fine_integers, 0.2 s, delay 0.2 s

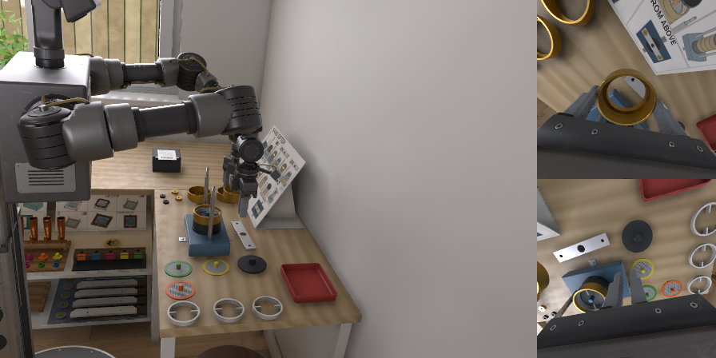R 553 -30 931, 0 0 -100, -8 -100 0, 13. L 599 192 891, 0 0 -100, 57 -82 0, 90. Base. Camera 162 -1164 1556, 35 85 -39, 94 -32 13
55261,-2993,93053,31387,-1316,-40,1300,59937,19195,89147,-29983,-9324,-19,9013,0,0,0

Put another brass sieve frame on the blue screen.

56784,-12995,88891,31389,-1212,-49,1600,55165,11115,93588,-29544,-10704,-16,8141,-6,0,1
